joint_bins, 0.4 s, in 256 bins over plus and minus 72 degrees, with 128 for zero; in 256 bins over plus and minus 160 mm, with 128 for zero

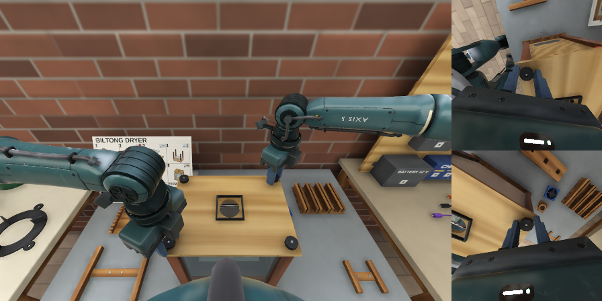R joints 99 36 -105 100 -84 79 -162, 461 -140 320, 0 1 -100, 71 -70 -1, 29. L joints 88 42 -92 138 86 -89 163, 280 122 319, 0 0 -100, 92 -40 0, 30. Torso joints 492. Base. Head 0 40. Camera 114 0 709, 77 0 -64, 0 -100 0

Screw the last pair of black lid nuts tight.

129 128 128 128 129 128 139 38 130 128 127 128 130 129 117 38 125 128 128 128 128 128
